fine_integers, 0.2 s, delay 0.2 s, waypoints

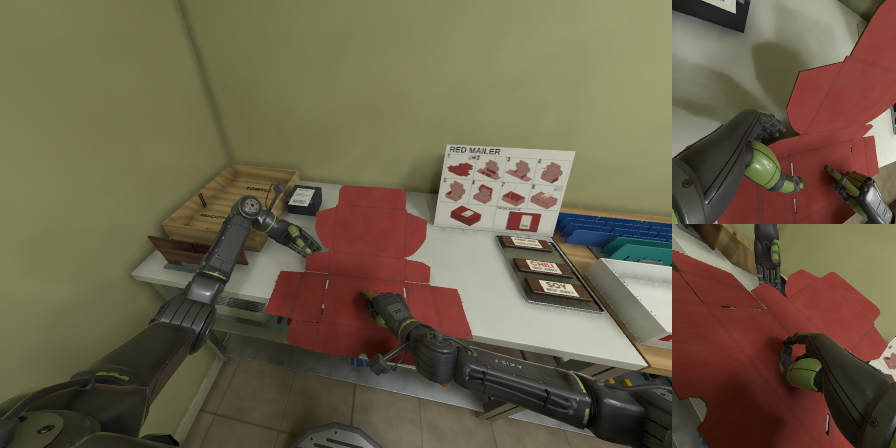R 420 -35 -14, 31 20 -93, 81 47 36, 0, tips 33 78 94, 28 111 121, 5 41 64, -10 37 59, -22 37 54. L 544 168 74, -39 -83 -41, -75 3 66, 76, tips 15 -1 125, 21 -92 125, 4 -92 125, -13 -92 122, -28 -92 108. Base. Camera 104 16 580, 74 14 -66, 18 -98 0
42031,-3525,-1376,14625,25389,4885,0,3270,7762,9448,2846,11086,12109,533,4066,6386,-962,3723,5873,-2182,3745,5432,54359,16767,7364,16441,-11298,2103,7558,1518,-150,12464,2108,-9191,12521,375,-9223,12505,-1270,-9208,12181,-2767,-9186,10828,0,0,0

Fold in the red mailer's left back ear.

42042,-3768,-1985,14770,25474,4507,0,3260,7761,9524,2650,10385,12409,531,4067,6377,-964,3731,5857,-2168,3745,5428,54338,16750,7334,16439,-11297,2100,7575,1524,-156,12466,2107,-9089,12558,338,-9140,12514,-1275,-9223,12181,-2802,-9367,10811,-52,-71,-3
